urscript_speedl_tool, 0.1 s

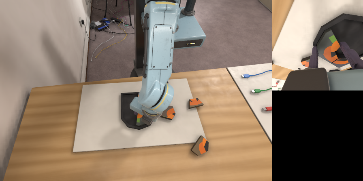R 49 536 206, -1 100 0, -86 -1 51, 55. Base. Camera 575, -1 84 54, 100 1 0

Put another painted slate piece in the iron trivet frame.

speedl(in_tool([0.000, -0.009, 0.017, 0.00, 0.00, 0.00]), a=5)
rq_move(88)
set_base([0.000, 0.000, 0.00])
